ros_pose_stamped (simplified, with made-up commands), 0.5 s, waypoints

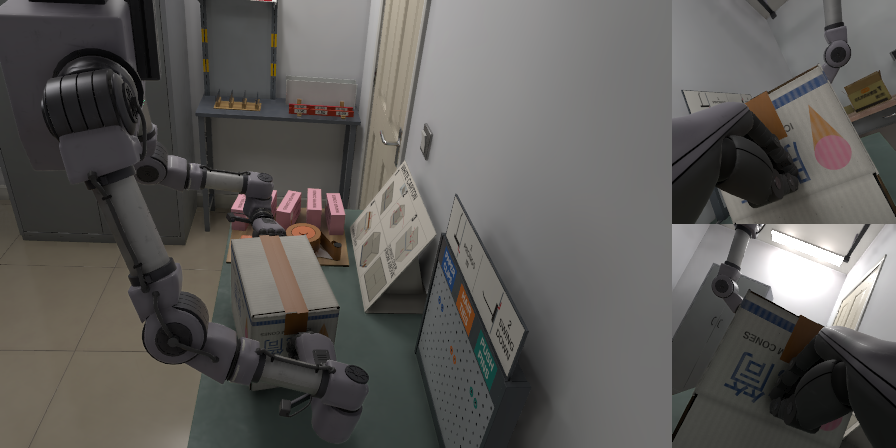R 349 -205 973, -18 72 -66, 11 69 72, 0, tips 15 39 124, 21 50 125, 5 45 122, -11 50 121, -29 52 109. L 328 107 973, -8 -75 -66, -21 66 -72, 0, tips 15 -39 124, 21 -49 125, 5 -45 123, -11 -51 122, -29 -52 109. Base. Camera 181 -982 1803, 25 81 -53, 97 -24 8
right_pose: {position: {x: 0.3493, y: -0.2053, z: 0.9726}, orientation: {x: -0.014, y: -0.912, z: -0.395, w: 0.108}}
right_gripper: {position: 0.0000}
right_thumb: {thumb_x: 0.0152, thumb_y: 0.0390, thumb_z: 0.1239}
right_index: {index_x: 0.0206, index_y: 0.0499, index_z: 0.1248}
right_middle: {middle_x: 0.0050, middle_y: 0.0448, middle_z: 0.1224}
right_ring: {ring_x: -0.0110, ring_y: 0.0500, ring_z: 0.1211}
right_little: {little_x: -0.0291, little_y: 0.0519, little_z: 0.1088}
left_pose: {position: {x: 0.3279, y: 0.1069, z: 0.9728}, orientation: {x: 0.079, y: -0.907, z: 0.406, w: 0.078}}
left_gripper: {position: 0.0000}
left_thumb: {thumb_x: 0.0148, thumb_y: -0.0388, thumb_z: 0.1244}
left_index: {index_x: 0.0205, index_y: -0.0487, index_z: 0.1246}
left_middle: {middle_x: 0.0050, middle_y: -0.0452, middle_z: 0.1229}
left_ring: {ring_x: -0.0111, ring_y: -0.0507, ring_z: 0.1217}
left_little: {little_x: -0.0292, little_y: -0.0523, little_z: 0.1093}
base: {forward: 0.0000, left: 0.0000, turn_left: 0.000}

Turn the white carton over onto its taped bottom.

right_pose: {position: {x: 0.3472, y: -0.2030, z: 1.0167}, orientation: {x: -0.132, y: -0.849, z: -0.393, w: 0.329}}
right_thumb: {thumb_x: 0.0153, thumb_y: 0.0444, thumb_z: 0.1228}
right_index: {index_x: 0.0207, index_y: 0.0486, index_z: 0.1245}
right_middle: {middle_x: 0.0050, middle_y: 0.0495, middle_z: 0.1252}
right_ring: {ring_x: -0.0116, ring_y: 0.0515, ring_z: 0.1214}
right_little: {little_x: -0.0293, little_y: 0.0523, little_z: 0.1093}
left_pose: {position: {x: 0.3298, y: 0.1020, z: 1.0181}, orientation: {x: 0.179, y: -0.837, z: 0.416, w: 0.307}}
left_thumb: {thumb_x: 0.0156, thumb_y: -0.0446, thumb_z: 0.1227}
left_index: {index_x: 0.0207, index_y: -0.0490, index_z: 0.1247}
left_middle: {middle_x: 0.0050, middle_y: -0.0485, middle_z: 0.1244}
left_ring: {ring_x: -0.0115, ring_y: -0.0514, ring_z: 0.1217}
left_little: {little_x: -0.0292, little_y: -0.0526, little_z: 0.1093}
base: {forward: -0.0001, left: 0.0002, turn_left: 0.000}
